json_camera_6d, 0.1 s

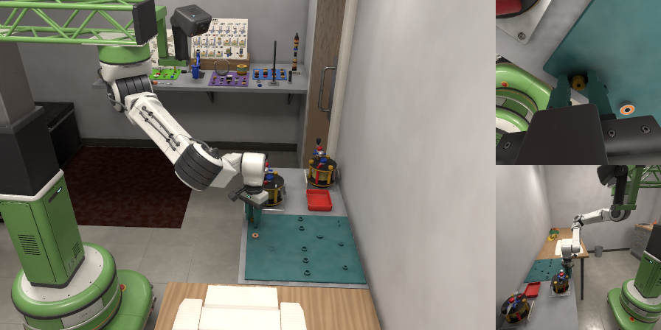R 19 190 1389, -1 86 51, 74 35 -57, 24. Base. Camera 897, 1 -86 -51
{"arm": {"position": [0.019, 0.190, 1.389], "rotation": [0.671, -0.372, 0.641, 0.741, 0.350, -0.573], "gripper": 0.024}, "base": [0.000, 0.000, 0.000]}

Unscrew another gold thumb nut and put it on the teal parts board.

{"arm": {"position": [0.019, 0.185, 1.386], "rotation": [0.671, -0.373, 0.641, 0.741, 0.349, -0.573], "gripper": 0.031}, "base": [0.000, 0.000, 0.000]}
